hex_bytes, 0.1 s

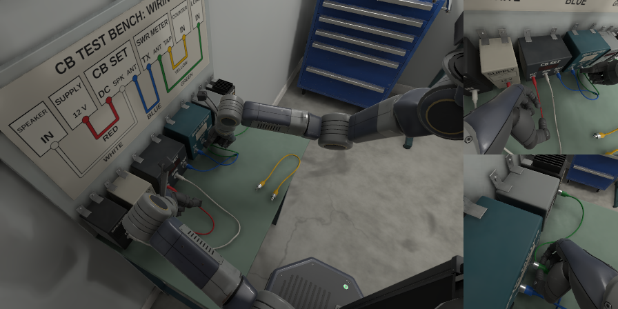R -84 716 572, -55 80 -22, 42 49 76, 1, tips 19 35 106, 19 57 107, 7 45 63, -10 43 56, -22 42 50. L -108 653 336, 65 69 31, 74 -47 -48, 11, tips 17 -28 106, 18 -66 108, 6 -44 74, -10 -40 66, -22 -39 60. Base. Camera 1602, 0 80 60, 100 1 0

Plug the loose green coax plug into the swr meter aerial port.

8117FA803800800800FFD800800800800800800800800800800800800800800800800800800800800800E1B800800800800800800800800800800800800800800800800800800
